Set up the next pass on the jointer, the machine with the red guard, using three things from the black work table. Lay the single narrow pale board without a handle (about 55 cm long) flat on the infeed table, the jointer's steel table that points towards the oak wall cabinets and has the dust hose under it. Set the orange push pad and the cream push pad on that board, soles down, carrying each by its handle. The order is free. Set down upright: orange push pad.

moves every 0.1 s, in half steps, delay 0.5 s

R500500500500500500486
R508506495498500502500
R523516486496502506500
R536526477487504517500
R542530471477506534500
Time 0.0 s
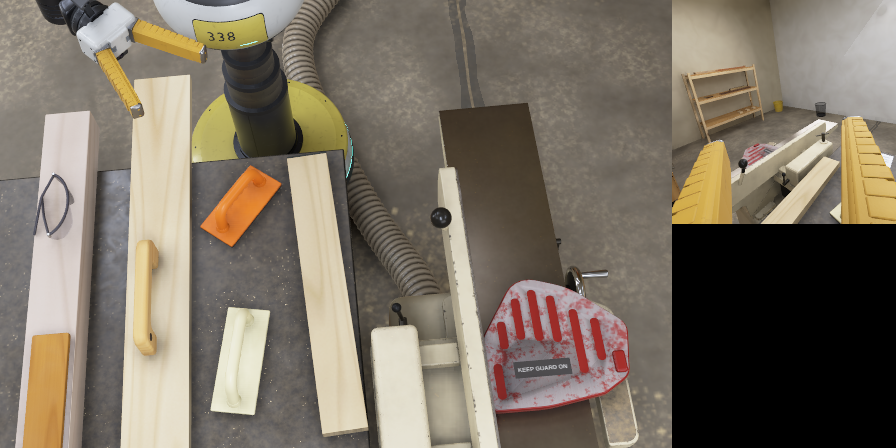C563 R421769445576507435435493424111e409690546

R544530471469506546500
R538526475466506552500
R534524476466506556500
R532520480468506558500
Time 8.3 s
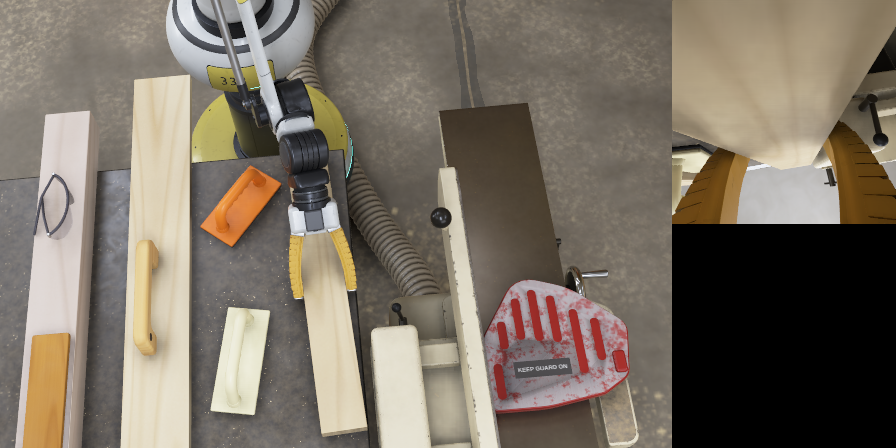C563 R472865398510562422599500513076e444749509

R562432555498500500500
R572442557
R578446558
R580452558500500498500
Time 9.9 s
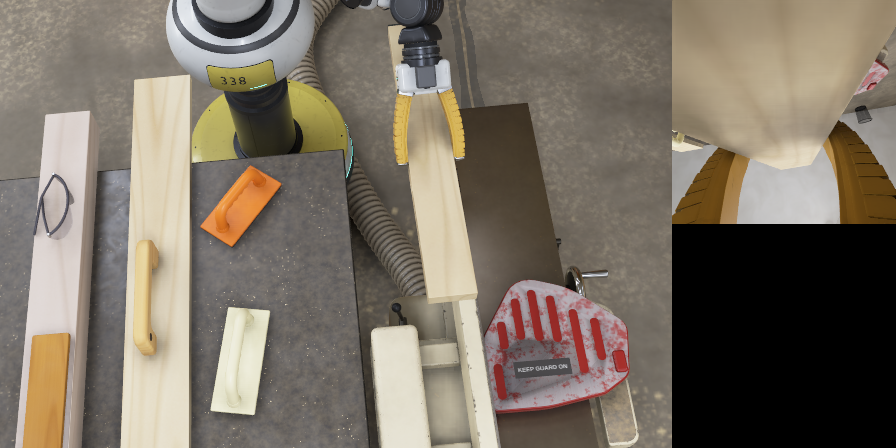C563 R523823442507561421600500509076e444729550

R552572558502500500500
R540584551
R531592546
R519598539504500500500
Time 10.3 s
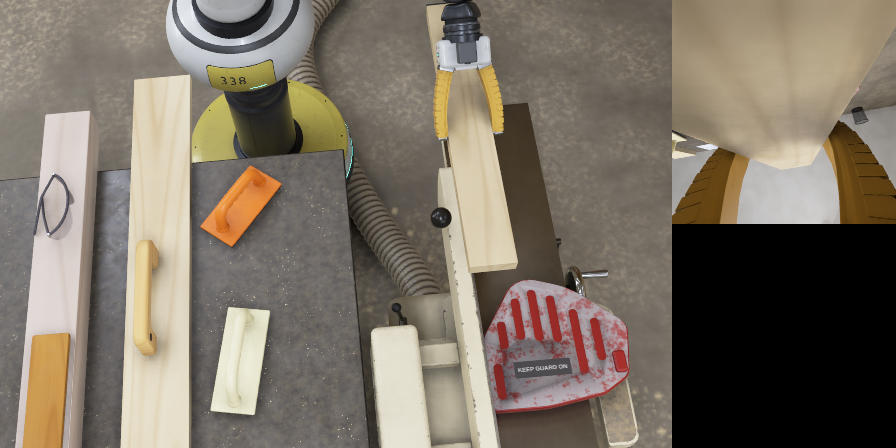C563 R540828456507561421600500508076e454732550

R514596533
R510590529
R504578522
R501558514
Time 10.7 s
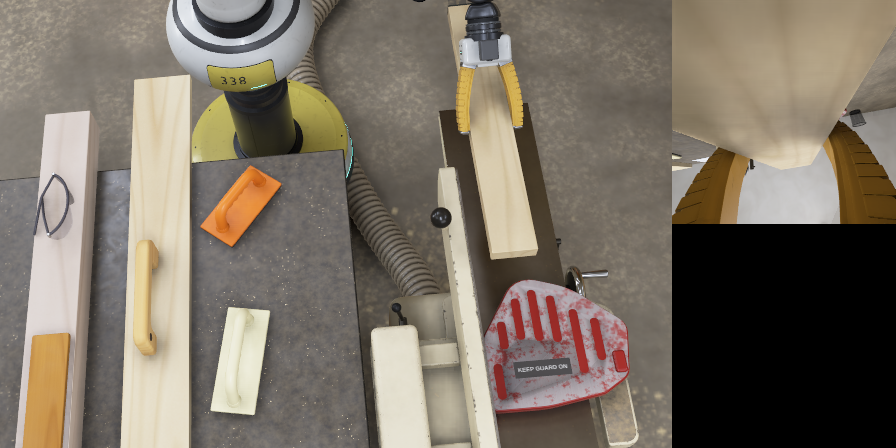C563 R551845468507560420600500508076e469739549

R501536508
R500518504
R500504502
hold
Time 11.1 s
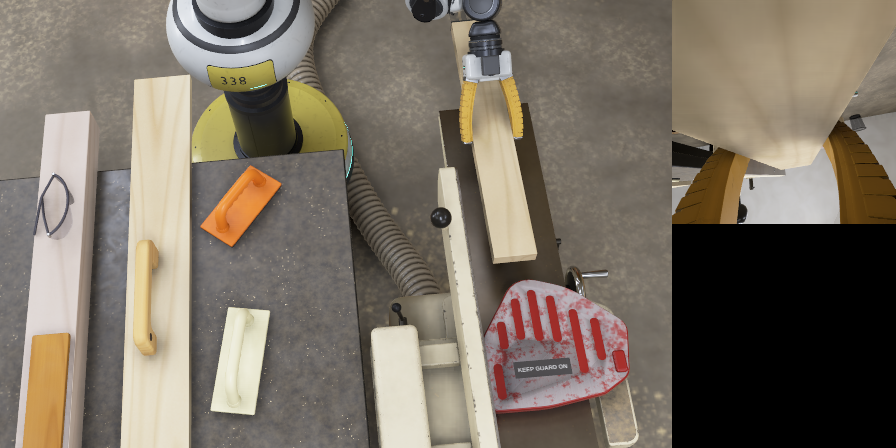C563 R554865475507560421600500508076e483750548

hold
hold
hold
R500512502
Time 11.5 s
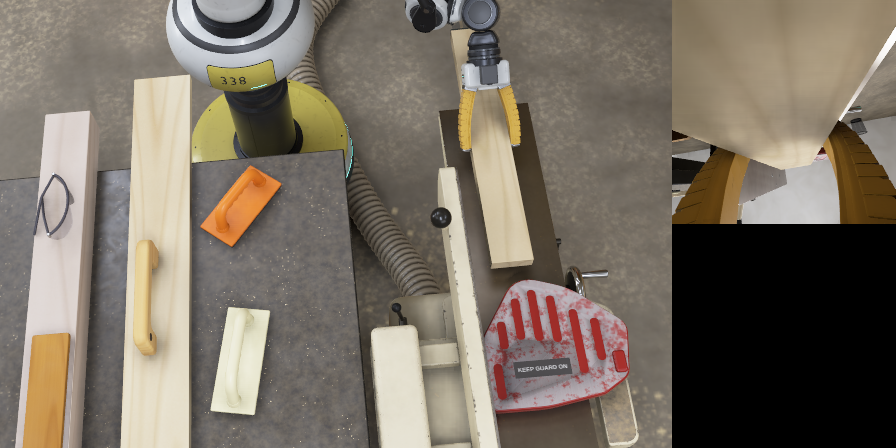C563 R554873476506561421600500508076e489756547

R500526502
R500530500
R500530500
R500524502
R500516502
R498508502
